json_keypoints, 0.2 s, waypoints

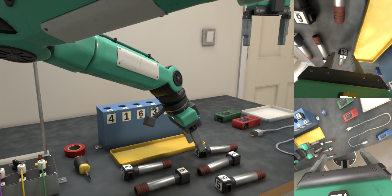R 578 -72 329, 0 0 -100, 0 -100 0, 110. L 552 151 48, 2 -46 -89, 100 5 0, 51. Camera -44 450 344, 94 -25 -24, -26 -97 -1
{"right": {"points": [577.8, -71.4, 448.8, 577.6, -6.7, 328.6, 577.6, -136.7, 328.9]}, "left": {"points": [549.1, 206.0, 154.9, 587.7, 152.8, 48.3, 516.4, 149.0, 48.3]}}

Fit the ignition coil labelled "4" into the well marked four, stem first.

{"right": {"points": [577.6, -71.5, 448.5, 577.5, -6.7, 328.5, 577.5, -136.7, 328.6]}, "left": {"points": [548.2, 192.3, 133.8, 587.2, 139.3, 27.3, 515.9, 135.2, 27.2]}}
